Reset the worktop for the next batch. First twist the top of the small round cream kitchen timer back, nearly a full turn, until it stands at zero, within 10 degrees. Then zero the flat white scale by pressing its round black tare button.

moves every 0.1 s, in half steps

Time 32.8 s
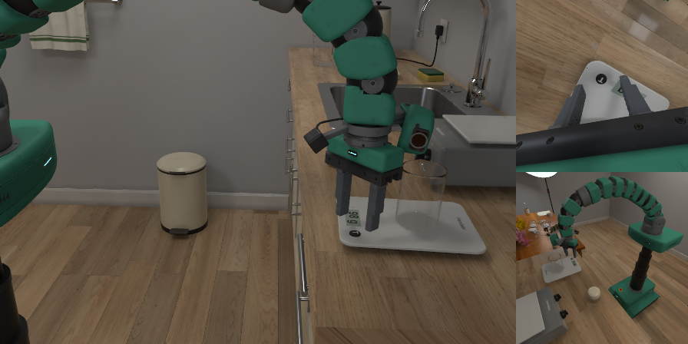C522 R539592425500600500440500580051e487496434

R498508498500500500460
R498508498500500500460
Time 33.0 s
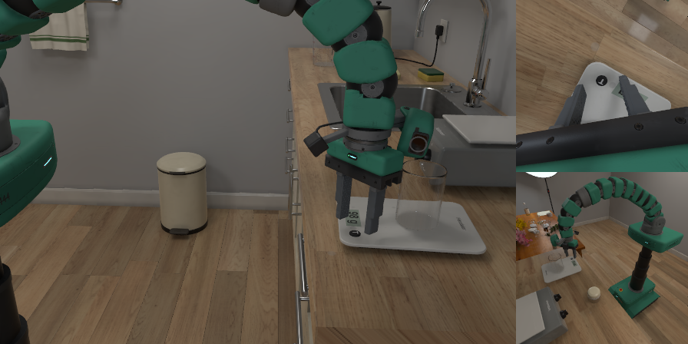C522 R539593424500600500440500580034e487496434

R498506498500500500460
R498508498500500500482
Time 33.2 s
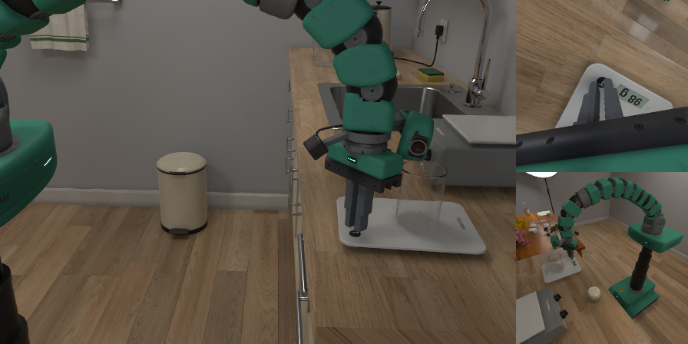C522 R539594424500600500440500580000e488497433

R498506500
R498506500
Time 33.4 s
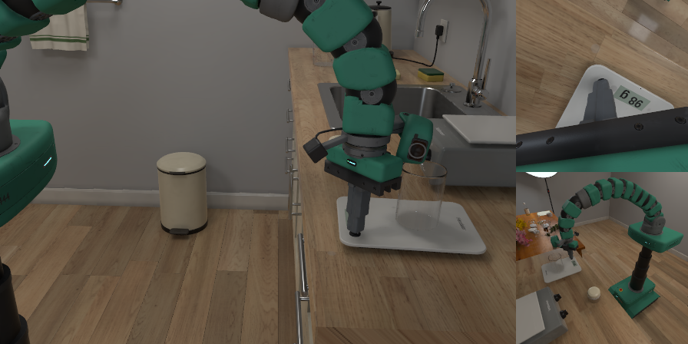C522 R539595424500600500440500580000e488498433

R498506500
R498506500
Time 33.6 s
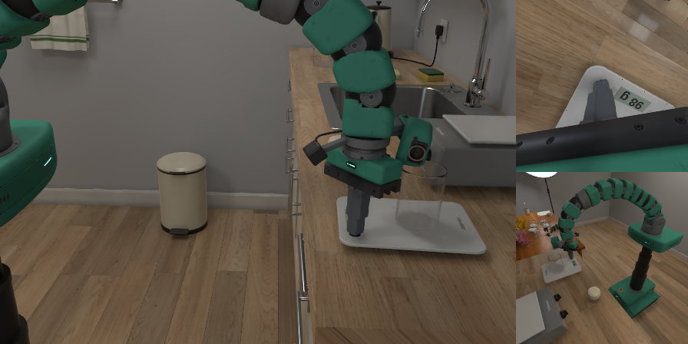C522 R539596424500600500440500580000e488499433

R498504500
R498502500
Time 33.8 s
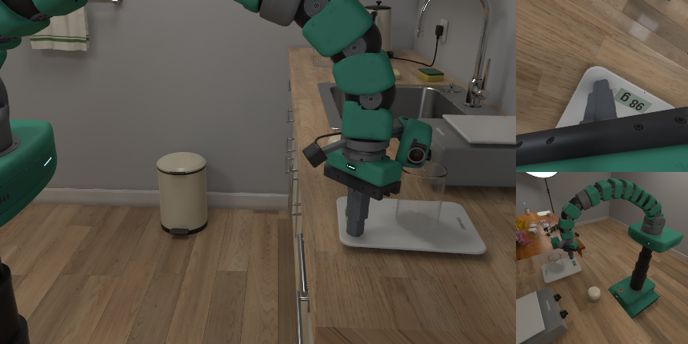C522 R539597424500600500440500580000e488499433

R498502500
R498498500
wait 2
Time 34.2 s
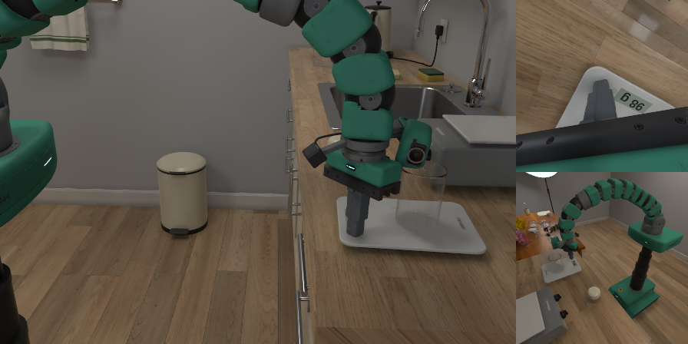C522 R539597424500600500440500580000e488499433

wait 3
R498494500
R498480500
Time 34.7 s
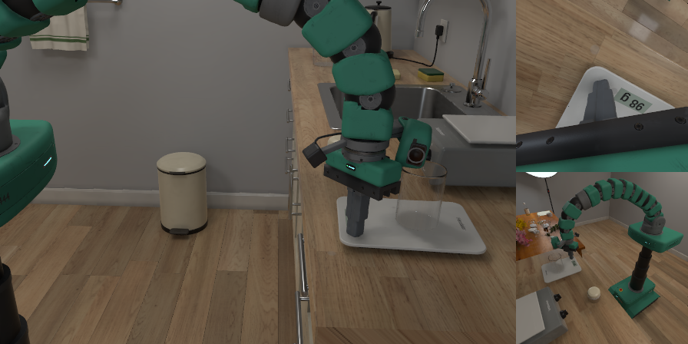C522 R539597424500600500440500580000e488499433

R498468500
R500472500
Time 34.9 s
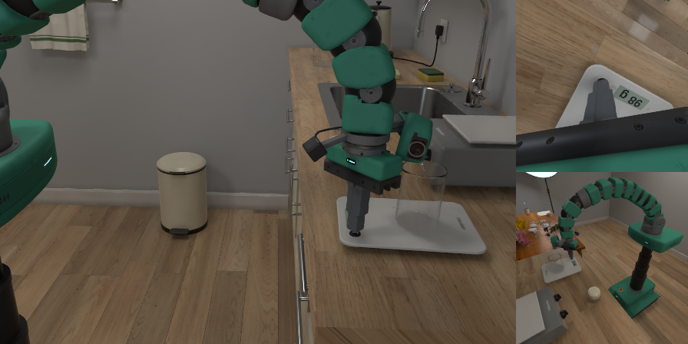C522 R539594424500600500440500580000e487497434

hold
hold
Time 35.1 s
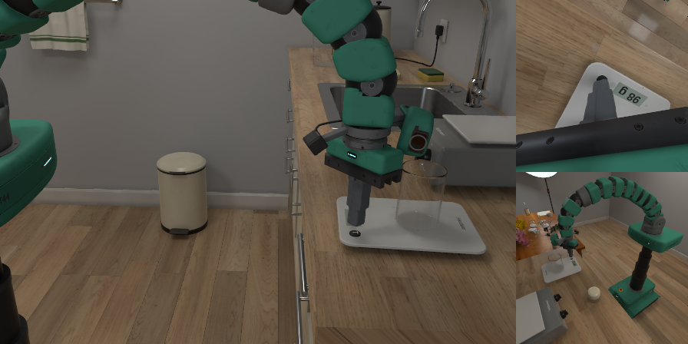C522 R539592424500600500440500580000e487496434

hold
R496482499500500500540
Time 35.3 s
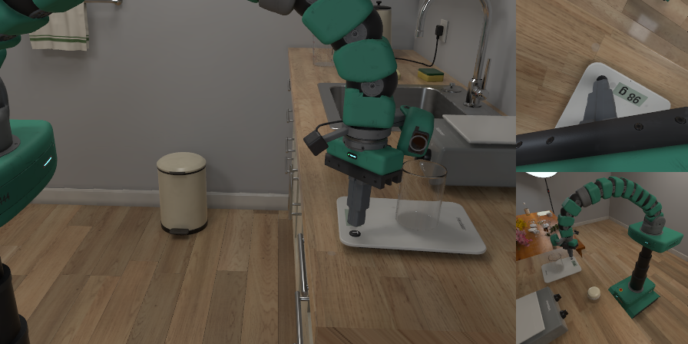C522 R539592424500600500440500580000e487496434

R493464495500500500540
R481442487500500498540
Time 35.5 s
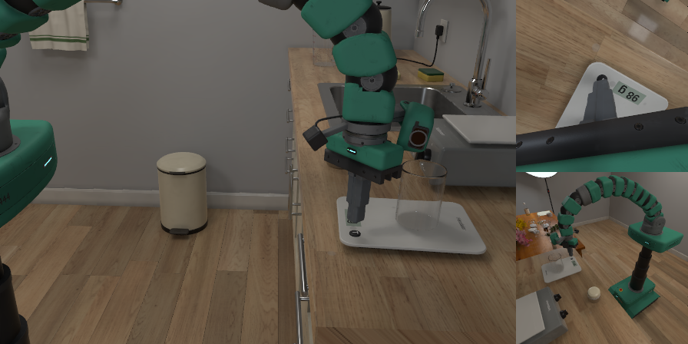C522 R538589424500600500440500580009e486494434

R472428479500500498540
R462416471500500500540
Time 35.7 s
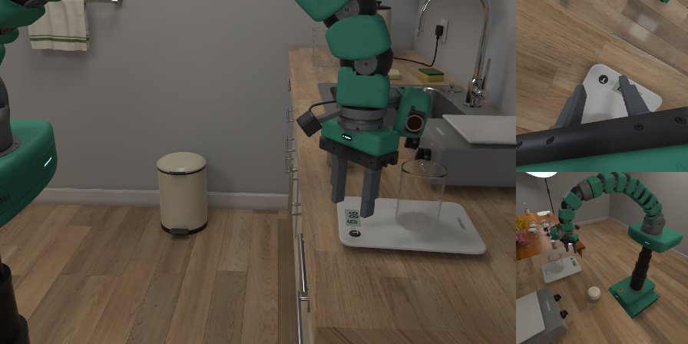C522 R536582422501600500440500580049e483487433

R455418466500500502540
R455428466500500502533
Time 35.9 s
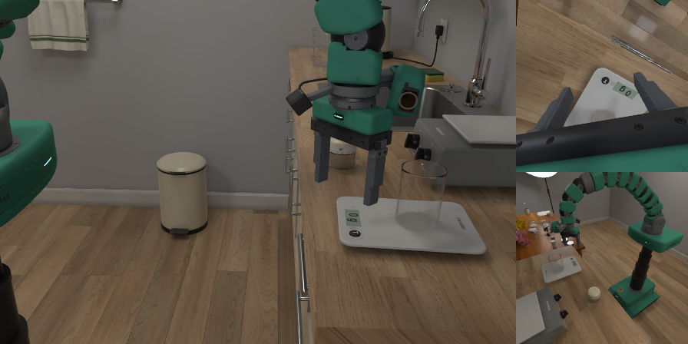C522 R531574418501600500440500580089e479480432

R460440473
R474460480
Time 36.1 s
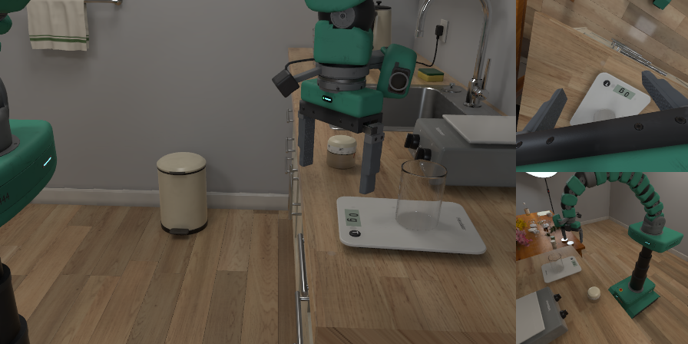C522 R527568415501600500440500580110e475475431

R483472485
R488486492
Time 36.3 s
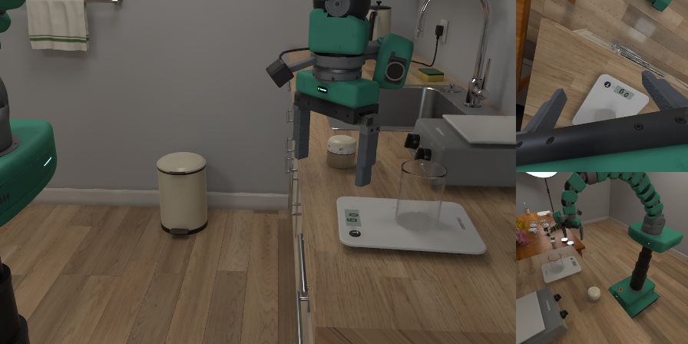C522 R525565414501600500440500580110e473473430

hold
hold
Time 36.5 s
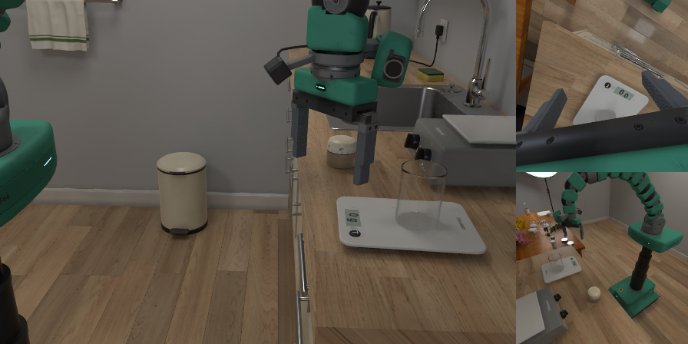C522 R525565414500600500440500580110e473473430

hold
R498496500
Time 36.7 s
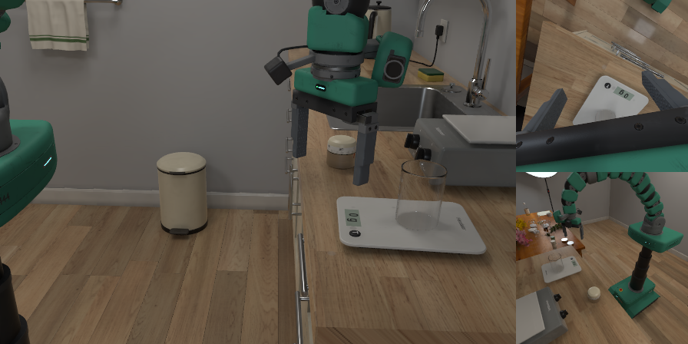C522 R525565414500600500440500580110e473473430

hold
hold
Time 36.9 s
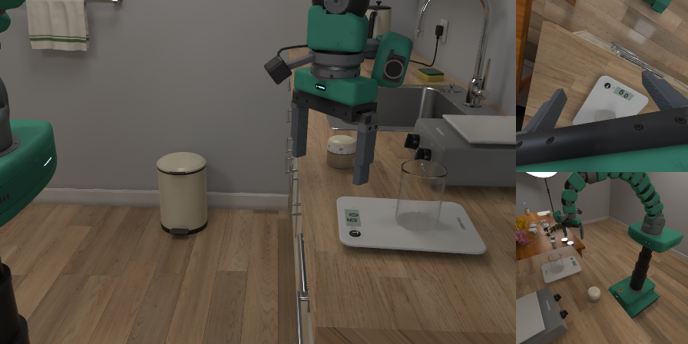C522 R525565414500600500440500580110e473473430

hold
hold
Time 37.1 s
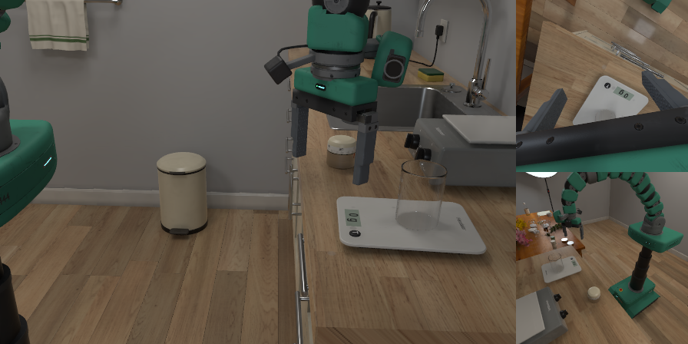C522 R525565414500600500440500580110e473473430

done
